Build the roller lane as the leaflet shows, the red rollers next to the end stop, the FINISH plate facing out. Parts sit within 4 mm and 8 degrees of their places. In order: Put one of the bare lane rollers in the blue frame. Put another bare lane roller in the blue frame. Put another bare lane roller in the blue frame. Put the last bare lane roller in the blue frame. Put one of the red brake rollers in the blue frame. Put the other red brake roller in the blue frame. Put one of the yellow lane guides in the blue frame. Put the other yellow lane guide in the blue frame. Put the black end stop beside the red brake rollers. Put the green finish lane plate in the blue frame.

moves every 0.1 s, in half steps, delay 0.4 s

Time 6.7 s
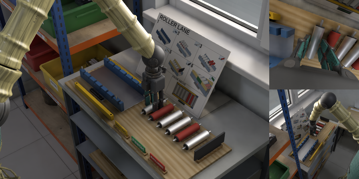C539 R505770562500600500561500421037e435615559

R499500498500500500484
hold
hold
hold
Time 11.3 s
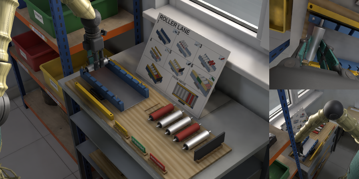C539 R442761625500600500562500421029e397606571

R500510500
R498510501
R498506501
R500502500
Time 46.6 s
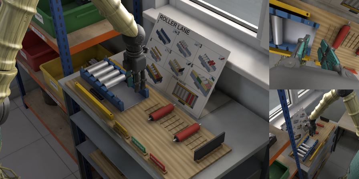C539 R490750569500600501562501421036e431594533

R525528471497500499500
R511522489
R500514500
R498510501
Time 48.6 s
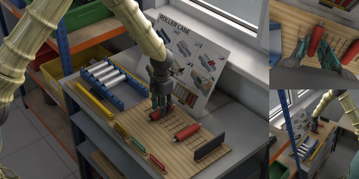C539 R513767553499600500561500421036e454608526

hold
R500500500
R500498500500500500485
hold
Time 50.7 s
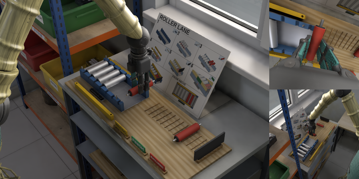C539 R490753572500600500561500421029e433597535

R463526532
R485526512
R498520501
R500514500
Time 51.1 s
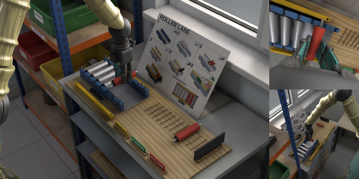C539 R473752587500600500562500421029e420595544

R498506501
R498502501
R500500500
hold
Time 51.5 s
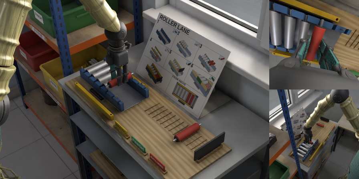C539 R470757589500600500562500421029e420597549

R500500500
hold
hold
hold
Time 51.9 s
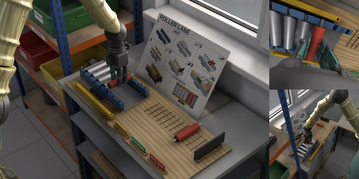C539 R470758589500600500562500421029e421598549

R500500500
R499504498
R499508498
R498508501
R498508501
R500510500
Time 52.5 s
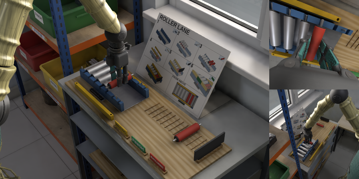C539 R470758589500600500562500421029e421598549

R500510500
R500510500
R498510501
R498510501
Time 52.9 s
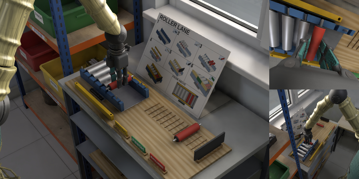C539 R470760589500600500562500421029e422599550

R500508500
R500508500
R500510500
R500510500
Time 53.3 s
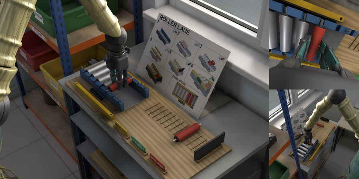C539 R470763589500600500562500421029e423601551

R499508498
hold
hold
R497502499500500500510
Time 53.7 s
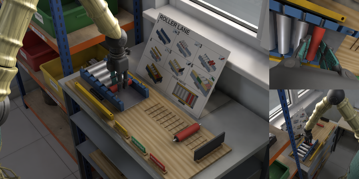C539 R470765589500600500562500421029e425602552

R497500499499500498504
R497498499
R498492501500500500500
R500484500
R502476499
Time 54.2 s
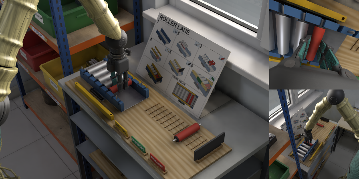C539 R470765589500600500562500421030e425602552

R508462493
R516452481
R536454456
R558464434500500500503
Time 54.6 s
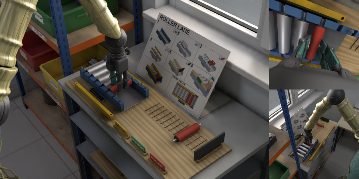C539 R470764589500600500562500421033e424601552

R568478422e533488446
R571490419
R571494419
R573494418
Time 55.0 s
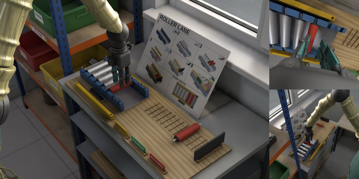C539 R474755585500600500562500421033e423596545

R573496418
R573496418
R571496419
R571496419
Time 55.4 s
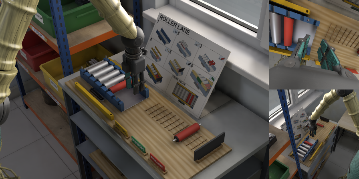C539 R487752569500600500562501421036e432594532

R571496419
R573496418
R573496418499502498500
R569500419
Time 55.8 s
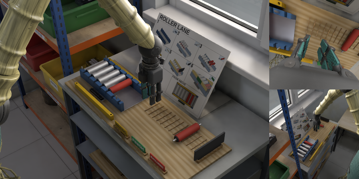C539 R504751549499600501562501421036e442595519

R559512432
R548524447
R528528468
R510524487
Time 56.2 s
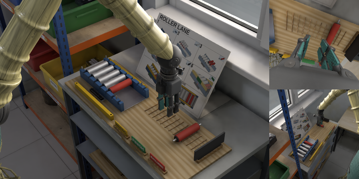C539 R518750534499600501561501421036e450598506

R502514499
R499508503
R498506501
hold
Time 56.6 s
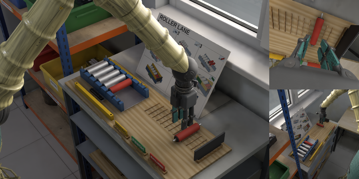C539 R530754520499600501561501421036e458603499

hold
hold
hold
hold
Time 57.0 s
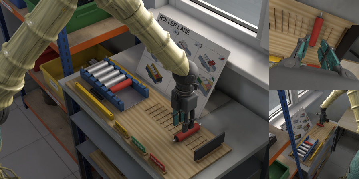C539 R531757519500600500561500421036e460605500

R508510510
R516522519
R519536522
R518544519
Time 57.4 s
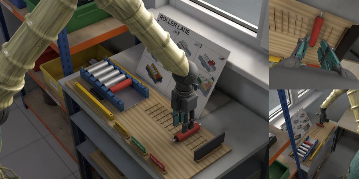C539 R531757519500600500561500421036e460605500

R511542511
R502536506
R500524500
R497516499
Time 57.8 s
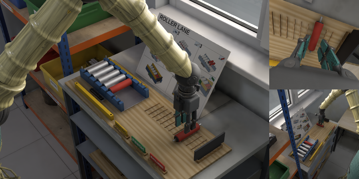C539 R534762522500600500561500421036e464609502

R498508501
R498504501
hold
hold
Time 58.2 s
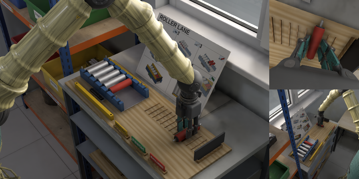C539 R535769523500600500561500421036e468614504

R500498500500500500485
hold
hold
hold
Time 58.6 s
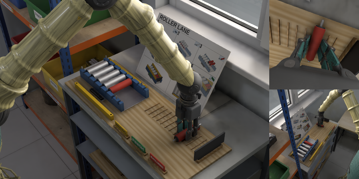C539 R535771523500600500561500421036e469615505

R498494501
R498486501
R495470504
R487454511
R470446529
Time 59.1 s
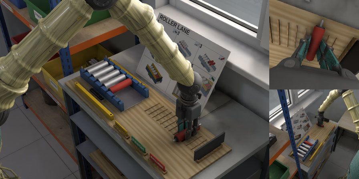C539 R535771523500600500561500421029e469615504

R446448549
R429458566
R422472575
R420480576
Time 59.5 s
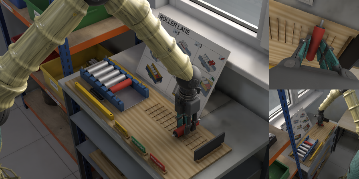C539 R534764525500600500561500421029e466611504

R420484576
R418484577
R418484577
R418484577501498502500
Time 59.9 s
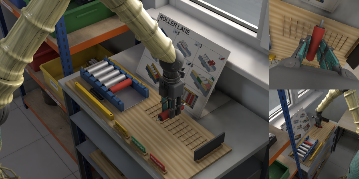C539 R521757537501600500561500421029e454603513

R420484576
R420486576
R418486577
R423494573
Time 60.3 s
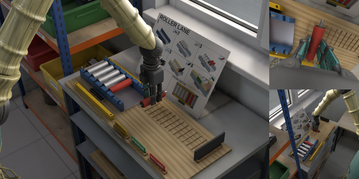C539 R502753556500600500561500421029e442597524

R435508564
R455522543
R478528521
R494524507
